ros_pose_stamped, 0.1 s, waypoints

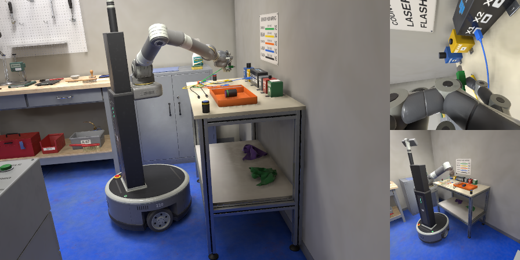R 665 -60 1010, 78 49 -38, -32 -20 -92, 7, tips 0 1 164, 30 -52 60, 0 31 182, -30 -53 59. Base. Camera -406 -2128 1274, 33 89 -30, 93 -37 -8
pose: {position: {x: 0.6646, y: -0.0601, z: 1.0099}, orientation: {x: -0.727, y: 0.403, z: -0.270, w: 0.486}}
gripper: {position: 0.0067}
thumb: {thumb_x: 0.0000, thumb_y: 0.0009, thumb_z: 0.1645}
index: {index_x: 0.0303, index_y: -0.0523, index_z: 0.0603}
middle: {middle_x: 0.0000, middle_y: 0.0309, middle_z: 0.1822}
ring: {ring_x: -0.0303, ring_y: -0.0532, ring_z: 0.0589}
base: {forward: 0.0000, left: 0.0000, turn_left: 0.000}

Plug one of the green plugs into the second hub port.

pose: {position: {x: 0.6808, y: -0.0859, z: 0.9781}, orientation: {x: -0.725, y: 0.405, z: -0.276, w: 0.484}}
gripper: {position: 0.0000}
thumb: {thumb_x: 0.0000, thumb_y: 0.0098, thumb_z: 0.1581}
index: {index_x: 0.0303, index_y: -0.0514, index_z: 0.0580}
middle: {middle_x: 0.0000, middle_y: 0.0077, middle_z: 0.1757}
ring: {ring_x: -0.0303, ring_y: -0.0524, ring_z: 0.0566}
base: {forward: 0.0001, left: 0.0000, turn_left: 0.001}
